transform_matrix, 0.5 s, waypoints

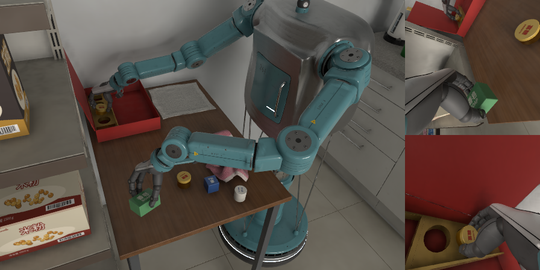R 670 -408 48, 14 -10 -98, 81 -57 18, 44, tips 15 15 125, 21 74 126, 4 74 126. L 644 192 117, 31 33 -89, -42 89 19, 45, tips 15 -15 125, 21 -75 125, 4 -76 125. Base. Camera 754 778 827, -34 -70 -63, -91 40 4
right matrix: 0.575 0.805 0.144 0.670 0.818 -0.566 -0.103 -0.408 -0.002 0.177 -0.984 0.048; gripper: 0.044; thumb: 0.015 0.015 0.125; index: 0.021 0.074 0.126; middle: 0.004 0.074 0.126
left matrix: -0.856 -0.416 0.307 0.644 -0.312 0.889 0.335 0.192 -0.412 0.191 -0.891 0.117; gripper: 0.045; thumb: 0.015 -0.015 0.125; index: 0.021 -0.075 0.125; middle: 0.004 -0.076 0.125
base: 0.000 0.000 0.000

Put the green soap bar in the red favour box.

right matrix: 0.568 0.810 0.145 0.670 0.823 -0.559 -0.102 -0.405 -0.002 0.178 -0.984 0.086; gripper: 0.059; thumb: 0.015 0.010 0.125; index: 0.021 0.084 0.126; middle: 0.004 0.084 0.126
left gripper: 0.031; thumb: 0.016 -0.029 0.123; index: 0.021 -0.067 0.124; middle: 0.004 -0.071 0.124
